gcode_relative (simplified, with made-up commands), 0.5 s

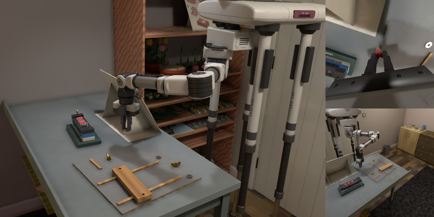R 662 -76 96, 0 0 -100, -61 79 0, 18. Base. Camera 1135 1133 677, -45 -82 -35, -88 47 3

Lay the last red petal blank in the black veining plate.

G91 G1 X86.7 Y-75.5 Z24.8 A0.4 B0.1 C-18.8 S14.9
